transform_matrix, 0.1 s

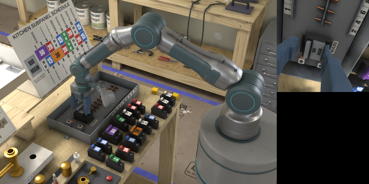R 698 89 931, 0 0 -100, -100 0 0, 57. Base. Camera -151 1102 2065, 39 -68 -62, -87 -49 0
matrix: -0.003 -1.000 0.003 0.698 -1.000 0.003 -0.004 0.089 0.004 -0.003 -1.000 0.931; gripper: 0.057
base: 0.000 0.000 0.000

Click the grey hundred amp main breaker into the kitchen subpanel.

matrix: -0.003 -1.000 0.002 0.697 -1.000 0.003 -0.004 0.089 0.004 -0.002 -1.000 0.934
